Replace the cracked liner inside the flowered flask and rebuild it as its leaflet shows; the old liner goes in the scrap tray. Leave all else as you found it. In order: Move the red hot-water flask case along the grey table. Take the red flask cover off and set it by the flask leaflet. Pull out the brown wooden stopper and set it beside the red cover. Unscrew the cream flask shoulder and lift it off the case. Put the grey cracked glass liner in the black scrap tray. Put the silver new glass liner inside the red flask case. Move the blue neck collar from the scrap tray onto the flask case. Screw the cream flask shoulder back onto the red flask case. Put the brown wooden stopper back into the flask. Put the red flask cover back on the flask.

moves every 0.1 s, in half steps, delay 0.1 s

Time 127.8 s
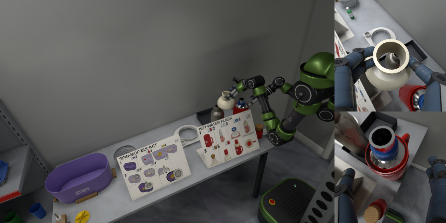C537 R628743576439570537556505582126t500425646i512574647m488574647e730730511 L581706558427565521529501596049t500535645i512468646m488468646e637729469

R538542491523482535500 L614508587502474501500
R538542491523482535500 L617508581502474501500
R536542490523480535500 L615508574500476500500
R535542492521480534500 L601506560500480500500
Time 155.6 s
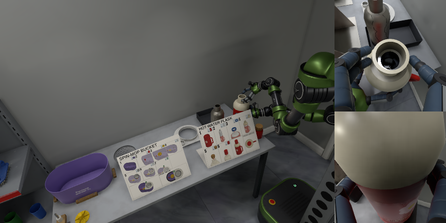C537 R615764581433524570572500569108t500438646i512563647m488563647e734732504 L615735582424565502503500600065t500542646i512459647m488459646e649725481

R501496498500498500500 L501498496500502500500t500491499i500507500m500507500
L501498496500504500500t500498500i500502500m500502500
R503496499500492500500 L501498496500514500500t500494499i500504500m500504500
R502496501500484500500 L500498494500528500500t500480495i500515497m500515497
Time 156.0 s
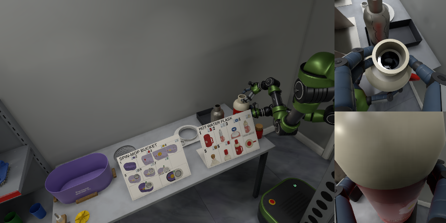C537 R615764581433525570572500570108t500438646i512563647m488563647e734732504 L615735582424565503505500600055t500537646i512465647m488465646e649725481

R504496501500470500500 L499500491500556500500t500467489i500525493m500525494
R503496503500456500500 L496500488500582500500t500464486i500528491m500528492
R505498504499446502500 L495500485500600500500i500529491m500528492
R505498504499444502500 L494500487502602501500m500529492
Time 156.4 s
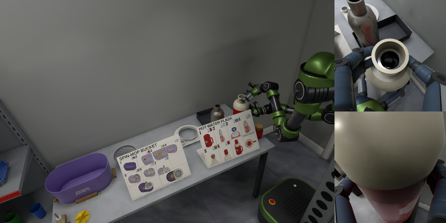C537 R615764581419525553554500584108t500438646i512563647m488563647e731731508 L615735582432565533545501589050t500533644i512466646m488466646e645730467

R504498506499454502500 L495498490504588500500
R504496506500466500500 L496498494504566500500
R505496504500480500500 L500498496502538501500
L501498496502518501500
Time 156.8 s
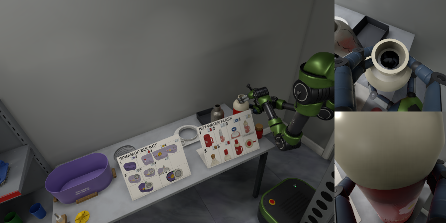C537 R615764581409524535536500593108t500438646i512563647m488563647e728730515 L614735581451565558576500565050t500533644i512467646m488467646e643731459

hold
L501498496
hold
hold
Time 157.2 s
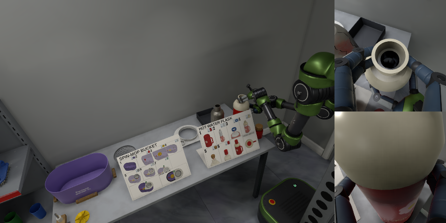C537 R615764582409524532533499594108t500438646i512563647m488563647e727729516 L614735581453564561579500561050t500533644i512466646m488467646e643731458

L499498497500514500500
L498498495500528500500
L498498495500538500500
L498498495500540500500
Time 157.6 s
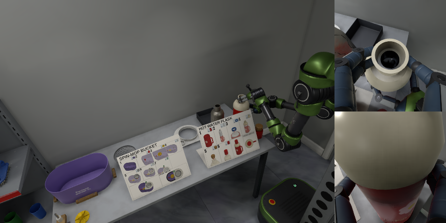C537 R615764582409524532533499594108t500438646i512563647m488563647e727729516 L614735581459565564584500554049t500533644i512466646m488467646e642731458

L497498497500542500500
L497498497500542500500
L495498496501542498500
L495498496501542498500
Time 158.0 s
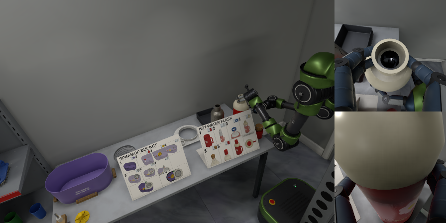C537 R615764582409524533533499594108t500438646i512563647m488563647e727729516 L614735581475565572595500532049t500533644i512466646m488467646e640731460

L495498496500542500500
L497498497500544500500
L497498497500544500500
L497498497500542500500
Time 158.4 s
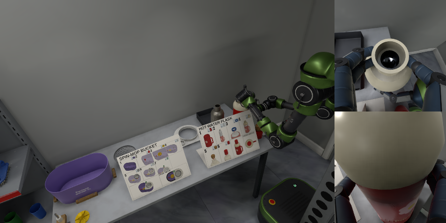C537 R615764581409524533534499594108t500438646i512563647m488563647e727729516 L614735581493565576600500508050t500533644i512466646m488467646e636730464

L497498497500534500500
L499498497500526500500
L499498497500520500500
R501498498500500500500 L501498498500500500500
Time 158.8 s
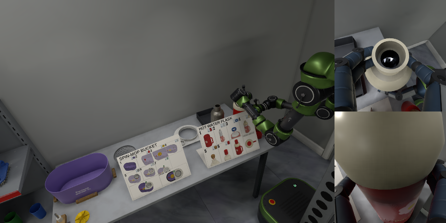C537 R615764582409524534535500594108t500438646i512563647m488563647e727729516 L613735581508565576599500490049t500533644i512466646m488467646e632728469

hold
hold
L503498499
R503498499
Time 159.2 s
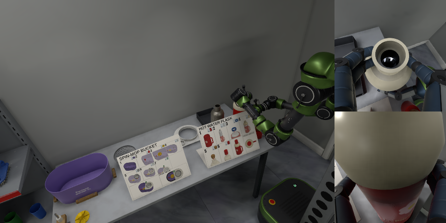C537 R615764582409524534535499594108t500438646i512563647m488563647e727729516 L613735581505565576600500493049t500533644i512466646m488467646e632728469

Lt500467489i500528492m500526493
Lt500484496i500514497m500513497
L501498496500500500500t500501500i500500501m500500501
Lt500501500i500498500m500498500
Lt500502500i500497500m500497500
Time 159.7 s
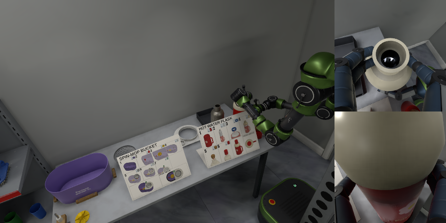C537 R615764582409524534535500594108t500438646i512563647m488563647e727729516 L613735581505565576600500493054t500536645i512465647m488466646e632728469

Lt500502500i500496500m500496500
Lt500508500i500492500m500491500
L500494494t500514500i500489500m500488500
L501488487t500511500m500490500
L501474470t500506500
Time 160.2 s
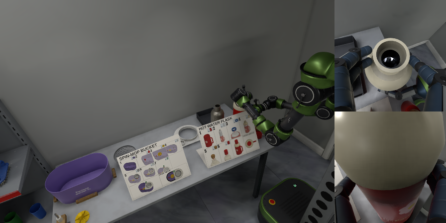C537 R615764582409524534534500594108t500438646i512563647m488563647e727729516 L613735580506565576600500493073t500546645i512456647m488456646e632728468

L500458451
L515446433498496499500
L542440420493486497500i500499500
L573446421485476494500
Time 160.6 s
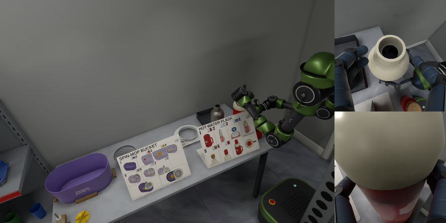C537 R615764582409524534534500594108t500438646i512563647m488563647e727729516 L614728572505565576600500494079t500549645i512453647m488453646e635730463

L599454427479468492500
L606470436478464491500
L604484441478462491500
L590506445478462491500
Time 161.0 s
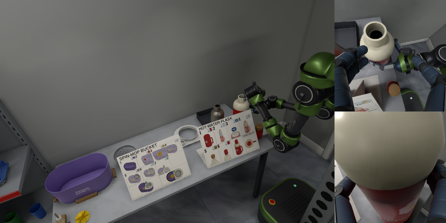C537 R615764582409524533534500594108t500438646i512563647m488563647e727729516 L627722562496572569599497510079t500549645i512453647m488453646e641731456

L575526445476462491500
L554552448476460491500
L537574450476460491500
L521594452478462491500
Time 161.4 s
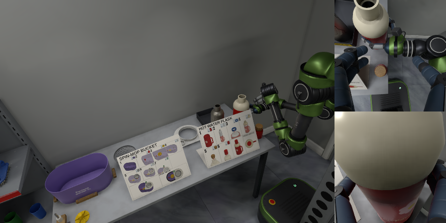C537 R615764582409524533534500594108t500438646i512563647m488563647e727729516 L640725552485582556594495533079t500549645i512453647m488453646e645732447

L509610454478462491500
L502618456478462491500
L499620457478462491500
L498606461479466492500
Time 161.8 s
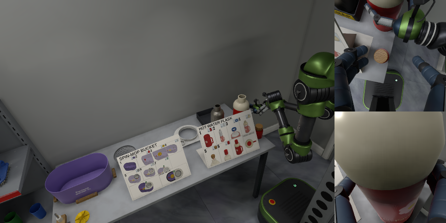C537 R615764582409524533534500594108t500438646i512563647m488563647e727729516 L642746544478590537582497557079t500549645i512453647m488453646e646731433

L500586468483472494500
L500556477491482496500
L501528487
L502510494
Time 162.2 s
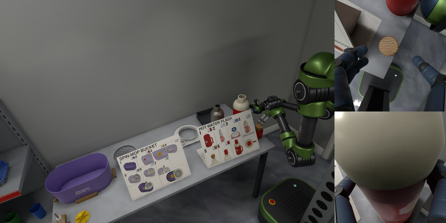C537 R615764582409524533534500594108t500438646i512563647m488563647e727729516 L642760538476594526573499569079t500549645i512453647m488453646e646731429

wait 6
L503498499
hold
hold
hold
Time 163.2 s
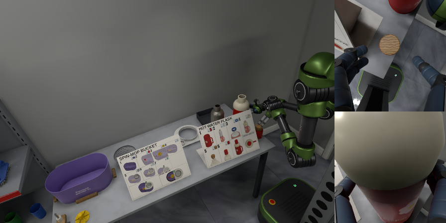C537 R615764582409524533534500594108t500438646i512563647m488563647e727729516 L642760538476594525572499569079t500549645i512453647m488453646e646731428

L497516503
L492534510498498499500
L486552514
L483558517
L483558515
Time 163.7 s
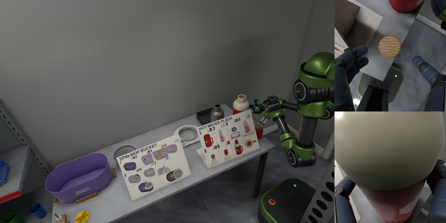C537 R615764582409524533534500594108t500438646i512563647m488563647e727729516 L641766540476594524572500570079t500549645i512453647m488453646e646731430

L486550514
L492532510
L497516503
L500504500
